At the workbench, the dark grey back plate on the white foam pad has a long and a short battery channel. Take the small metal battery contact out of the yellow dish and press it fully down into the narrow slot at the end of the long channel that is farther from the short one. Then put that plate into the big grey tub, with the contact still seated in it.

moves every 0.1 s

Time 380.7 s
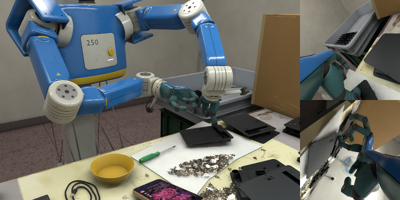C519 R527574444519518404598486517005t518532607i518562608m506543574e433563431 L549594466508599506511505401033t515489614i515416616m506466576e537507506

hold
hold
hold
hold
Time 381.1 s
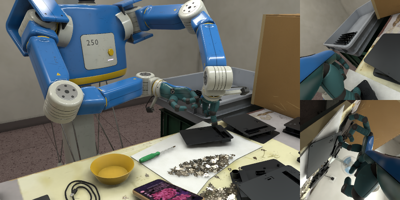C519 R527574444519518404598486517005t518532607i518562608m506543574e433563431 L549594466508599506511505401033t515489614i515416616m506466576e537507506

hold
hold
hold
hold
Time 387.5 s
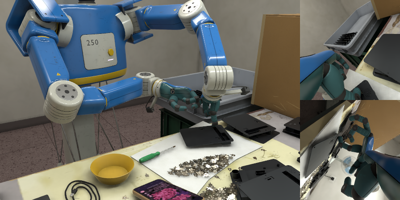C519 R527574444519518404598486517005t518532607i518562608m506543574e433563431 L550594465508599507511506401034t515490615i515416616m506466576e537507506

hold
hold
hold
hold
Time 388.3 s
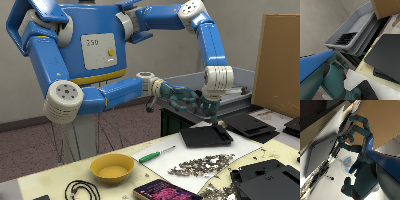C519 R527574444519518404598486517005t518532607i518562608m506543574e433563431 L549594465508599507511506401034t515490615i515416616m506466576e537507506

hold
L499500501
hold
hold
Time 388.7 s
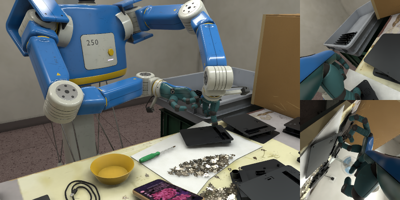C519 R527574444519518404598486517005t518532607i518562608m506543574e433563431 L549594465508599506511506401034t515490615i515416616m506466576e537507506

hold
hold
hold
hold
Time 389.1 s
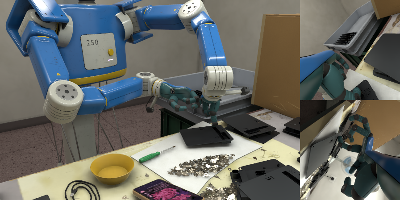C519 R527574444519518404598486517005t518532607i518562608m506543574e433563431 L549594465508599506511506401034t515490615i515416616m506466576e537507506

hold
hold
hold
hold
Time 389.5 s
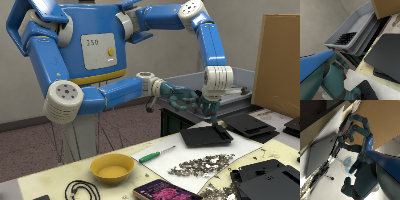C519 R527574444519518404598486517005t518532607i518562608m506543574e433563431 L549594465508599506511506401034t515490615i515416616m506466576e537507506

hold
hold
hold
hold
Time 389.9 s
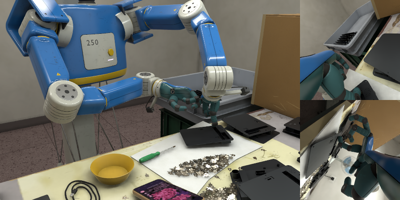C519 R527574444519518404598486517005t518532607i518562608m506543574e433563431 L549594465508599506511506401034t515490615i515416616m506466576e537507506

hold
hold
hold
hold
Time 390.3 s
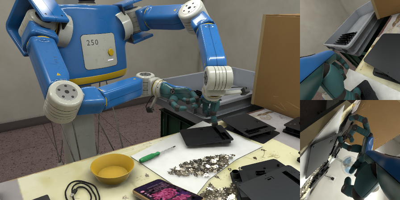C519 R527574444519518404598486517005t518532607i518562608m506543574e433563431 L549594465508599506511506401034t515490615i515416616m506466576e537507506

hold
hold
hold
hold
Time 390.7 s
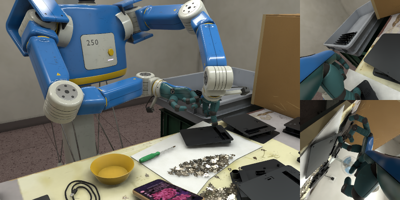C519 R527574444519518404598486517005t518532607i518562608m506543574e433563431 L549594465508599506511506401034t515490615i515416616m506466576e537507506

hold
hold
hold
L500498500
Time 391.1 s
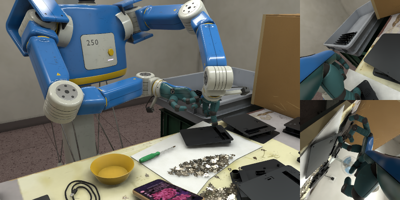C519 R527574444519518404598486517005t518532607i518562608m506543574e433563431 L549594465508599506511506401034t515490615i515416616m506466576e537507506

hold
hold
L499498501
hold
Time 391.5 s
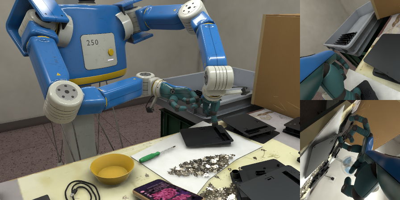C519 R527574444519518404598486517005t518532607i518562608m506543574e433563431 L550594465508599507511506401034t515490615i515416616m506466576e537507506

hold
hold
hold
L500499500
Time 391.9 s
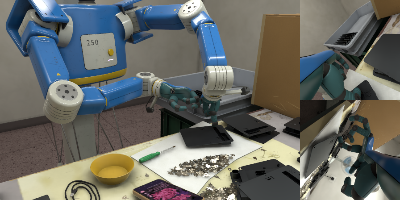C519 R527574444519518404598486517005t518532607i518562608m506543574e433563431 L549594465508599507511506401034t515490615i515416616m506466576e537507506

hold
hold
hold
hold
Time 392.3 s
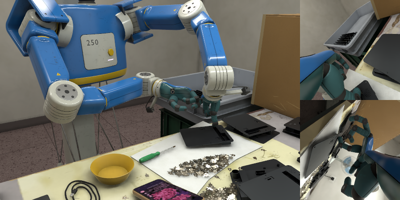C519 R527574444519518404598486517005t518532607i518562608m506543574e433563431 L550594465508599507511506401034t515490615i515416616m506466576e537507506

hold
hold
hold
hold
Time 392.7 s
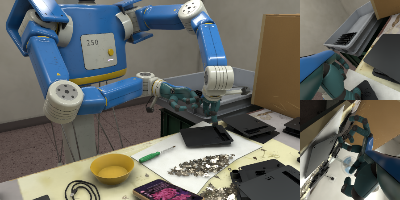C519 R527574444519518404598486517005t518532607i518562608m506543574e433563431 L550594465508599506511506401034t515490615i515416616m506466576e537507506

hold
hold
hold
hold
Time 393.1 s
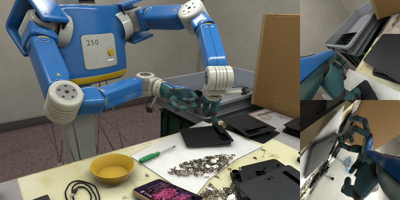C519 R527574444519518404598486517005t518532607i518562608m506543574e433563431 L550594465508599506511506401034t515490615i515416616m506466576e537507506

hold
hold
hold
hold
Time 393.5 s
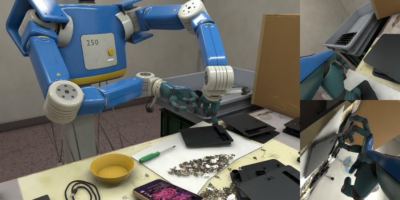C519 R527574444519518404598486517005t518532607i518562608m506543574e433563431 L550594465508599506511506401034t515490615i515416616m506466576e537507506

hold
hold
hold
hold
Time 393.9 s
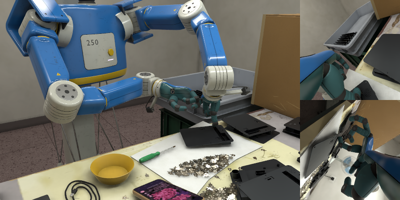C519 R527574444519518404598486517005t518532607i518562608m506543574e433563431 L550594465508599507511506401034t515490615i515416616m506466576e537507506

hold
hold
hold
hold
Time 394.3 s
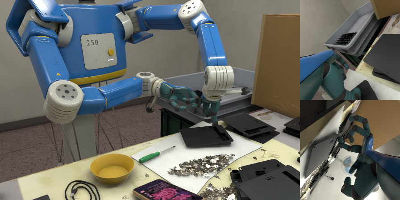C519 R527574444519518404598486517005t518532607i518562608m506543574e433563431 L550594465508599506511506401034t515490615i515416616m506466576e537507506

hold
hold
hold
hold
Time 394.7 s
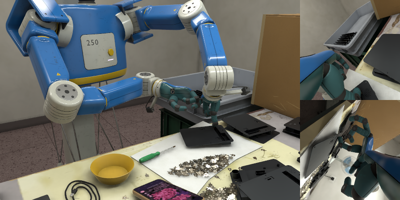C519 R527574444519518404598486517005t518532607i518562608m506543574e433563431 L550594465508599506511506401034t515490615i515416616m506466576e537507506

hold
hold
hold
hold
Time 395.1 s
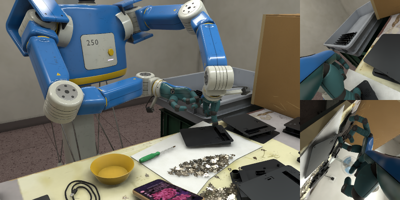C519 R527574444519518404598486517005t518532607i518562608m506543574e433563431 L550594465508599506511506401034t515490615i515416616m506466576e537507506

hold
hold
hold
hold
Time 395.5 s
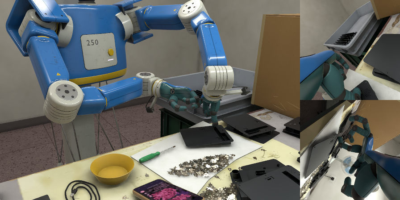C519 R527574444519518404598486517005t518532607i518562608m506543574e433563431 L550594465508599506511506401034t515490615i515416616m506466576e537507506

hold
hold
hold
hold
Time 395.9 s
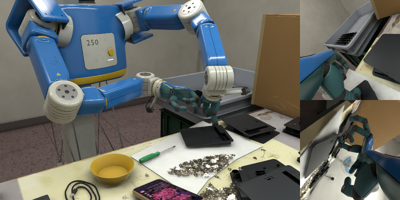C519 R527574444519518404598486517005t518532607i518562608m506543574e433563431 L550594465508599506511506401034t515490615i515416616m506466576e537507506

hold
hold
hold
hold
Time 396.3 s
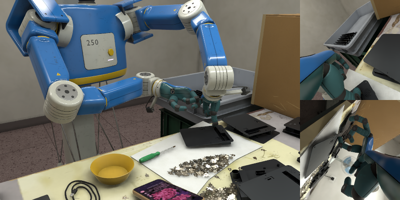C519 R527574444519518404598486517005t518532607i518562608m506543574e433563431 L550594465508599506511506401034t515490615i515416616m506466576e537507506

hold
hold
hold
hold
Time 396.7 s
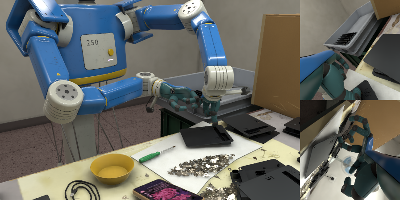C519 R527574444519518404598486517005t518532607i518562608m506543574e433563431 L550594465508599506511506401034t515490615i515416616m506466576e537507506

hold
hold
hold
hold
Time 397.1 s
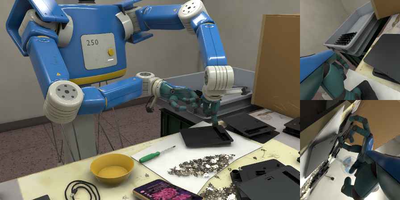C519 R527574444519518404598486517005t518532607i518562608m506543574e433563431 L550594465508599506511506401034t515490615i515416616m506466576e537507506

hold
hold
hold
hold
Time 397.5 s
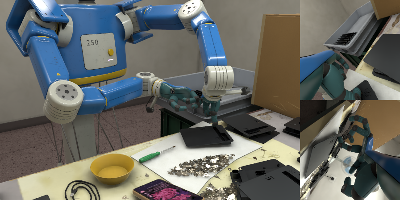C519 R527574444519518404598486517005t518532607i518562608m506543574e433563431 L550594465508599506511506401034t515490615i515416616m506466576e537507506

hold
hold
hold
hold
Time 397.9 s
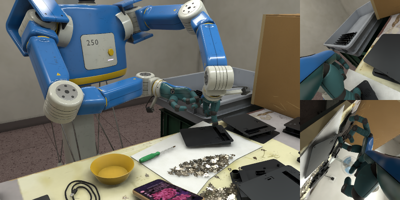C519 R527574444519518404598486517005t518532607i518562608m506543574e433563431 L550594465508599506511506401034t515490615i515416616m506466576e537507506

hold
hold
hold
hold
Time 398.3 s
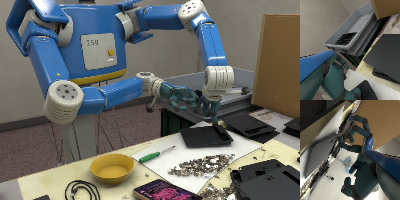C519 R527574444519518404598486517005t518532607i518562608m506543574e433563431 L550594465508599506511506401034t515490615i515416616m506466576e537507506

hold
hold
hold
hold
